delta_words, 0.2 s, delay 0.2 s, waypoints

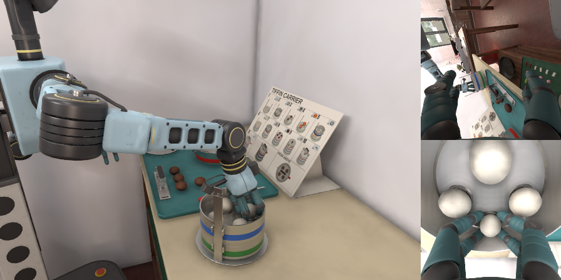R 90 442 611, 27 96 10, -33 -1 94, 20, tips 19 -19 130, 19 18 130, -19 18 131, -19 -19 131. L -373 416 944, 38 42 -82, -1 89 45, 112, tips 19 66 131, 19 -66 131, -19 -66 131, -19 66 131. Base. Camera 523, 0 38 93, 100 1 0

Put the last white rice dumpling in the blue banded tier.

R right 0 tipright 1 open 11t500495501i500506501m500504501r500496501 L away 1 tipaway 0m500500500
